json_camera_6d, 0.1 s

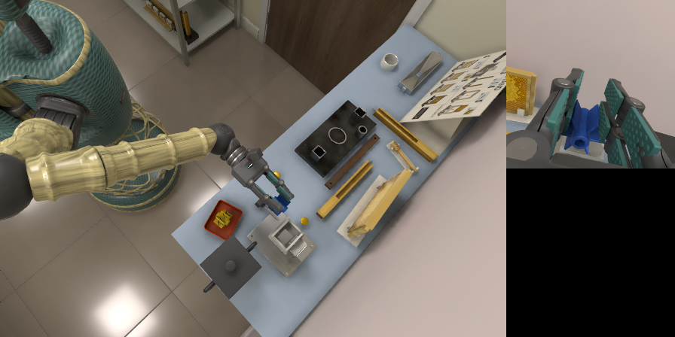R 73 82 838, 71 70 -10, -70 66 -27, 29. Base. Camera 1091, 5 -33 -94
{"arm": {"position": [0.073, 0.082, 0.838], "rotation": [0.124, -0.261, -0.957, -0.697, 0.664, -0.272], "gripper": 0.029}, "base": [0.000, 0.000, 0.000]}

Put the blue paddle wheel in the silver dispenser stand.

{"arm": {"position": [0.075, 0.081, 0.838], "rotation": [0.126, -0.261, -0.957, -0.698, 0.662, -0.273], "gripper": 0.021}, "base": [-0.018, 0.000, -0.022]}
